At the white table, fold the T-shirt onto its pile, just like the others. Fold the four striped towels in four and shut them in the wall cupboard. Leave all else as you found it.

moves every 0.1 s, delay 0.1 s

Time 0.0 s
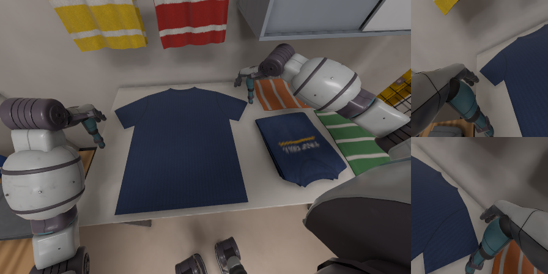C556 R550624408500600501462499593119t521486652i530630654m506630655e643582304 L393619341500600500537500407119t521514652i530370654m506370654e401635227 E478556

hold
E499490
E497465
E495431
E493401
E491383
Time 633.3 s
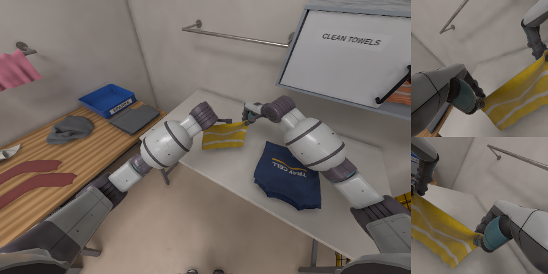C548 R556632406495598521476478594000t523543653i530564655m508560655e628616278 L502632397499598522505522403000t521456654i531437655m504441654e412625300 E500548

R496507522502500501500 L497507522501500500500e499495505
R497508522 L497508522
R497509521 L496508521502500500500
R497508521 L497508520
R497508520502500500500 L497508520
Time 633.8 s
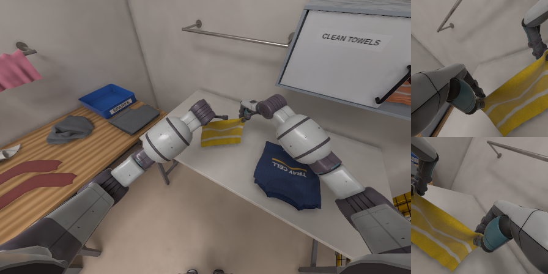C548 R554636418494597522476477594000t523543653i530564655m508561655e621617285 L500636409498597524505524403000t521456654i531437655m504441654e413623303 E500548

R497510519 L497510520
R497512519 L497512519502500500500
R497513519502500500500 L496513518
R497514517 L496514518502500500500e500498502
R497515517502500500500 L497515518
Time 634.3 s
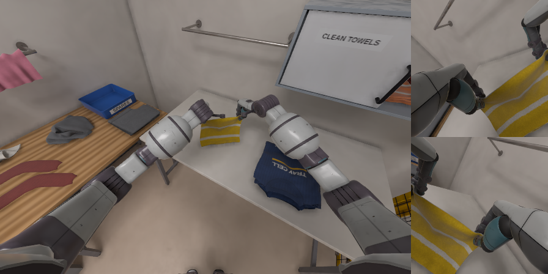C548 R553643428494597524476475594000t523543653i530564655m508561655e615618290 L498643420498597525505525403000t521456654i531437655m504441654e415622305 E500548

R498515518502500501500 L497515517502500499500
R498516517 L498516516502500499500
R497516516502500500500 L498516516502500500500
R498516516 L498516516
R498517515502500500500 L497517515502500500500
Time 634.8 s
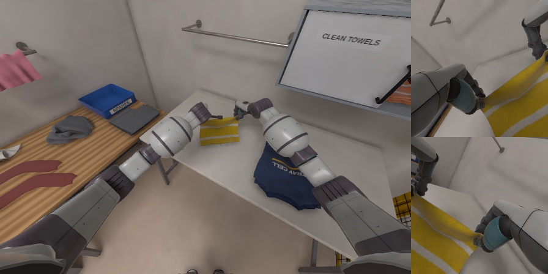C548 R551652438493596527476472593000t523543653i530564655m508561655e608619295 L497652430498596527505528404000t521456654i531437655m504441654e418622306 E500548

R498516515 L497517515
R497517515502500500500 L497517515
R497517515 L498517515502500500500
R498518515501500500500 L498518515e505499503
R498517515502500500500 L497518515502500500500
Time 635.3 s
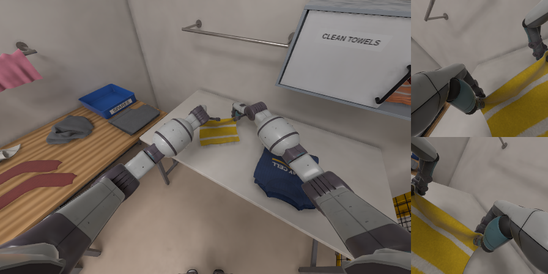C548 R550662447493596529476471592000t523543653i530564655m508561655e601619299 L495662438498595530505530405000t521456654i531437655m504441654e422621307 E500548

R498517515 L497517515
R498517515 L498517515
R498516515501500501500 L498516516
R498516516 L497516516502500500500
R497516516502500500500 L497517515
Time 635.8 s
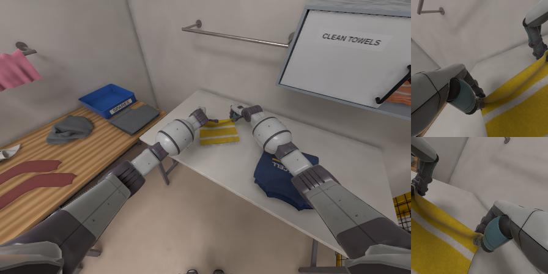C548 R549671455492595530476469592000t523544653i530564655m508561655e593618306 L494671447498595531505531405000t521456654i531437655m504441654e428620310 E500548

R498515516 L498516515
R498514514 L497514514
R499510511 L498510511501500500500
R499508506 L499507506
R500503503501500500500 L499503503
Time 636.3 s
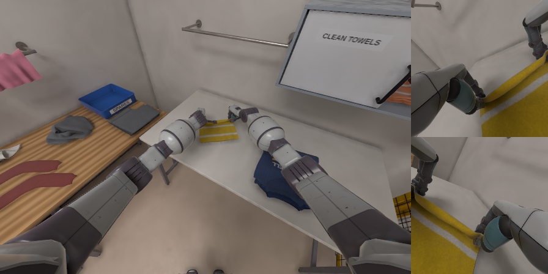C548 R548677461492595531476468592000t523544653i530564655m508561655e586614311 L493677452498595532505532405000t521456654i531437655m504441654e434619313 E500548

L500500501501500500500
L500500499
L500501499
hold
hold
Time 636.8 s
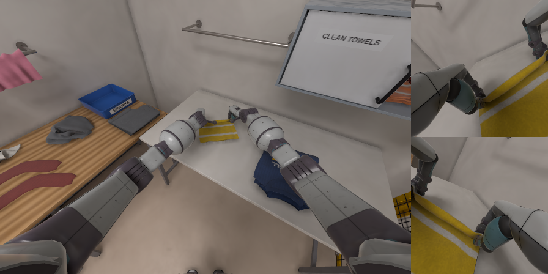C548 R548677461492595532476467591000t523544653i530564655m508561655e586615312 L493677453498595532505533406000t521456654i531437655m504441654e434619313 E500548

hold
R500500501
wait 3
Rt501529488i499479491m499493495 Lt504469488i497520491m503506496
Rt500511495i500501499m498507498 L500499501t502488495i498502498m502493499
R500499502t499490500i501516501m498520500 L499499502t501511499i498483500m500481500
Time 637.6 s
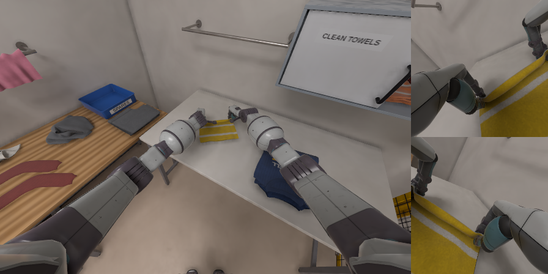C548 R548677461492595532476467591000t522544653i528565655m506563654e585614312 L493677453498595533505533406000t522454653i533435656m505437654e434619313 E500548

R500499503501500500500t499482500i502522500m499526501 L499499503501500500500t500520500i499476500m501478500
R499498503t499479501i501523498m500520500 L500499503t501523501i498478499m501482499
R499499503501500500500t499489501i500513499m500511500 L500499503501500500500t500512501i499487499m501486500
R499498503t500496500i500505499 L500498503t500503500i499496499m500493500
R500499503 L500498503501500500500m500497501
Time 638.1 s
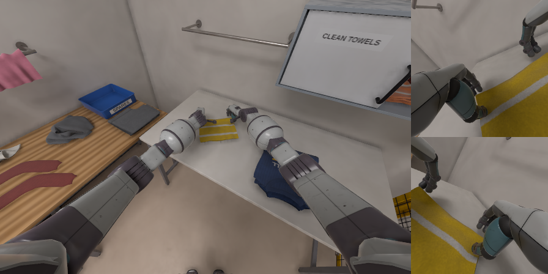C548 R548676463492594533476466591044t521525653i530590654m505590654e585614313 L493676454498594534505534406045t522475653i530410654m506411654e434618313 E500548

R500498503501500500500t500499500i500499500 L500498503
R499498503 L500498503501500500500t500499500
R499499503501500501500t500501500 L500499502
R499498503 L499499502501500500500
R500498502501500500500 L499499502
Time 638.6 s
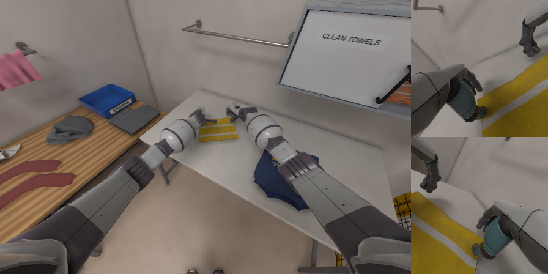C548 R547675465491594534476465591044t521525653i530590654m505590654e584613314 L493675456498594535505535407043t522474653i530410654m506410654e435618314 E500548

L500499502
hold
hold
hold
R500496501 L499496501e496496502
R500490502 L499490501
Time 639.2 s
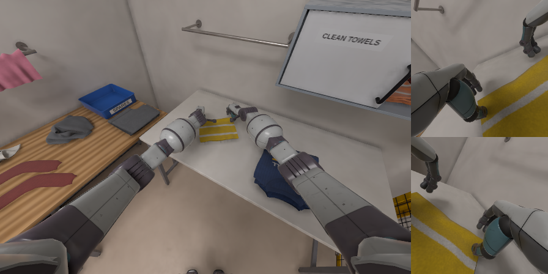C548 R547675465491593535476464590044t522526653i530590654m505590654e584613314 L493675456498593536505536407043t522474653i530410654m506410654e435617314 E500548

R500481503 L500480502
R499476500499500500500 L500475500
R500472496498500500500e514496498 L500472497498500500500
R501471492498500499500e517496496 L501472492497500500500
R503474487497500499500 L503473487497500500500
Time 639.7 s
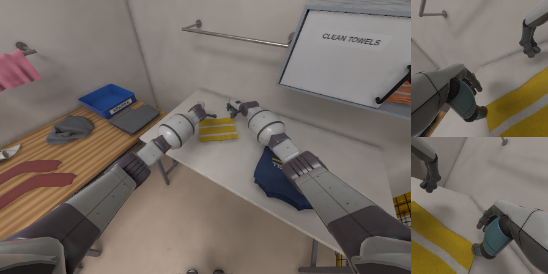C548 R547663464492594533476466591044t522526653i530590654m505590654e589611313 L492663456498594534505534406043t522474653i530410654m506410654e430614316 E500548

R502477484497500500500 L503476484497500500500
R503483486498500500500 L502484486
R501488490 L502489490
R501495496499500500500 L501495495499500500500
hold
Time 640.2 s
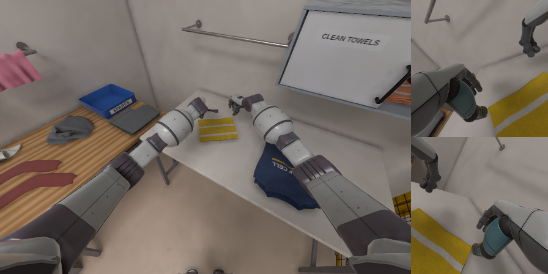C548 R548653458493595531476468592044t522526653i530590654m505590654e596612310 L494653449498595532505532405043t522474653i530410654m506410654e426615314 E500548

hold
R499500500
R499499499t500498500i500503500m500502500 L499499500500501500500t500502500i500498500m500498500
R494497497t500497500i500504500m500503500 L494497499499502500500t500503500i500497500m500496500e490496501
R486494493499502500500i500503500 L486494498499503500500e482495500
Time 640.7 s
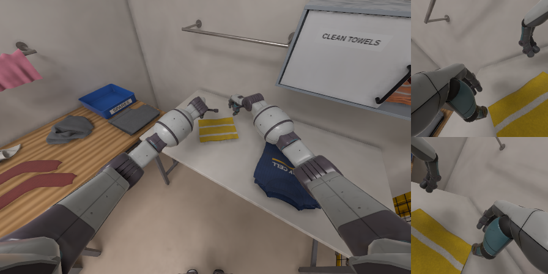C548 R547653457492595530476469592047t521525653i530592654m505592654e595612309 L493653449498595531503531405046t522475653i530408654m506408654e424614315 E500548

R472490487498504500500 L474490497498505500500e472493497
R461486482497505499500 L464487494497507500500e463491495
R457484479497506499500 L458484493496508500500e457488494
R456485476497506499500 L458486491496509500500e457487492
R456488474496506499500 L459487490496509500500e458486490
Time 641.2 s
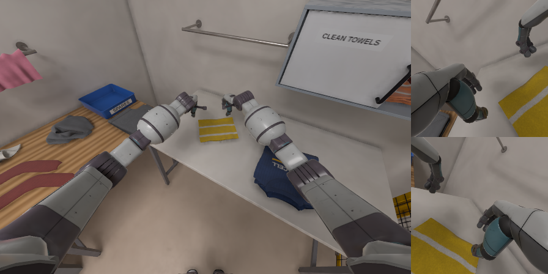C548 R529646447495596526485474595050t521523653i530593654m505593654e588618307 L475646445501597526491526404049t522477653i530407654m506406654e405609312 E500548

R457487475496507499500 L461487489496509499500e459485489
R458489473496507499500 L463489487496509499500e461484488
R459493471496506499500 L464493484496509500500
R461493470497506499500 L466493482496509500500
R462495469497506499500e479507498 L469495480496509500500
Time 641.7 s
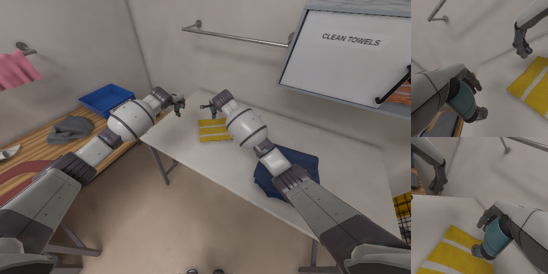C548 R509641434498598521495479598050t521523653i530593654m505593654e576624306 L457641439504598521477521405049t522477653i530407654m506406654e385602305 E500548

R463499467496506499500e490500503 L473497477496509500500
R465499466496505499500e491500503 L475498476496509500500
R467501465496505500500e484506498 L476501475496509501500
R466502464496504500500e479510494 L475502473497509501500
R466502464497504500500e477510493 L475502472497508501500
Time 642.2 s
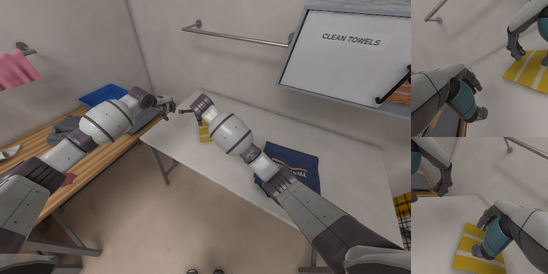C548 R490641415500599515505485599050t521523653i530593654m505593654e568627304 L443641425505599514461515409049t522477653i530407654m506406654e369596295 E500548

R465503463497504500500e475510492 L475503471497508501500
R466505462497505499500e475510491 L476504470497509500500
R467506461496505499500e474510491 L477506470496509500500
R467507461496504500500e474510489 L476508469496508501500
R469509461497504500500e475510487 L477508468497508501500
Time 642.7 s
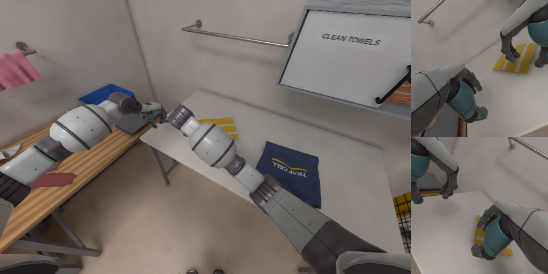C548 R470644392500600509514491599050t521523653i530593654m505593654e555633299 L429643408504600509446509416049t522477653i530407654m506406654e356591282 E500548

R471509460497504500500e476510486 L478509468497508501500
R473509461497504500500e477510486 L480510469497508501500
R480508471498503499500e483507489 L484509477497506501500
R487506482498502499500 L490506486498504500500
R495504492 L496503494
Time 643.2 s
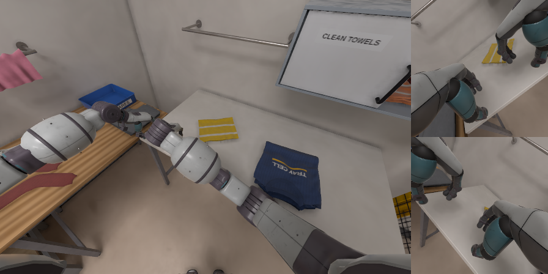C548 R458648376501600506521494598050t521523653i530593654m505593654e545637293 L419647394503600505436506423049t522477653i530407654m506406654e348586273 E500548

R499502498
hold
L500500500
hold
hold
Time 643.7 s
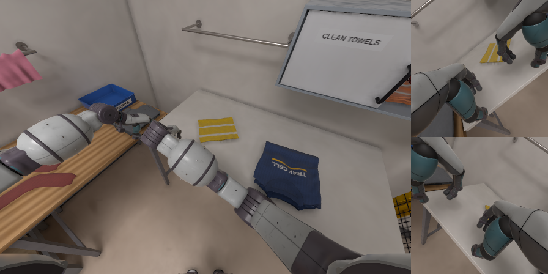C548 R458648375501600505521495598050t521523653i530593654m505593654e544637292 L419648393503600504436505423049t522477653i530407654m506406654e348586272 E500548

hold
L499500500
hold
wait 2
B500501499
B501503497
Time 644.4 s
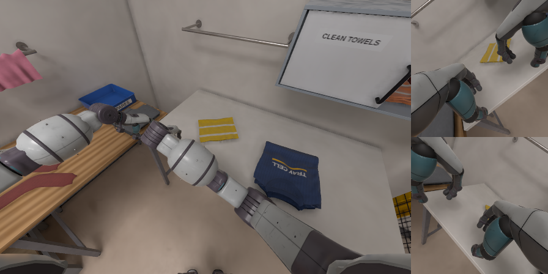C548 R458648375501600505521495598050t521523653i530593654m505593654e544637292 L418648393503600504436505423049t522477653i530407654m506406654e347586272 E500548

B501505495
B501507492
B502510488
B503513485
B503516482
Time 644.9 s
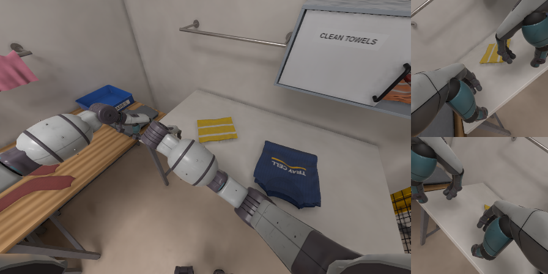C548 R458648375501600505521495598050t521523653i530593654m505593654e544637292 L418648393503600504436505423049t522477653i530407654m506406654e347586272 E500548

B504518480
B504520477
B505523474
B505525472
B506527470
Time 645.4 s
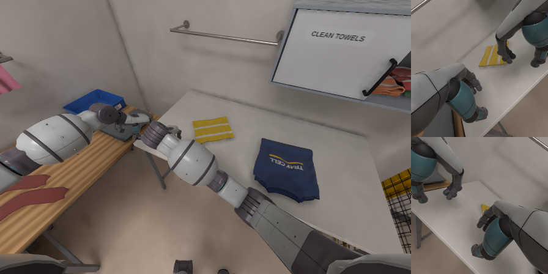C548 R458648375501600505521495598050t521523653i530593654m505593654e544637292 L418648393503600504436505423049t522477653i530407654m506406654e346586274 E500548

B506528468
L500501500 B506530465
B507532463
B508534461
B508535460
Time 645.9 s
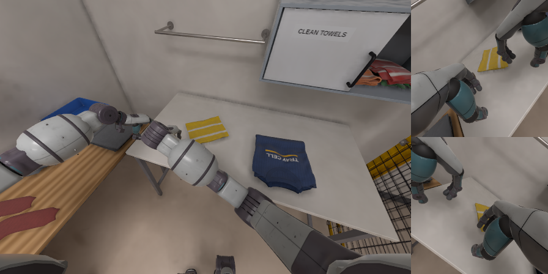C548 R458648375501600505521495598050t521523653i530593654m505593654e544638292 L419648393503600504436505423049t522477653i530407654m506406654e346586275 E500548

B508536459
B508537458
B509538457
B509539456
B509539455
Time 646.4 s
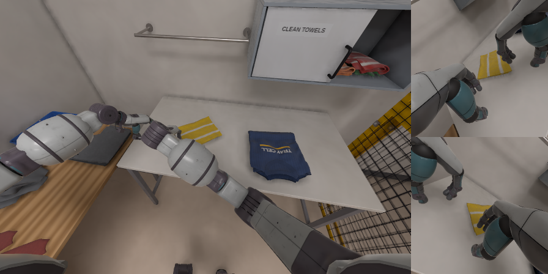C548 R458648375501600505521495598050t521523653i530593654m505593654e544638292 L419648393503600504436505423049t522477653i530407654m506406654e346586275 E500548

B509540454
B509540454
B509540454
B509540455
B509539455
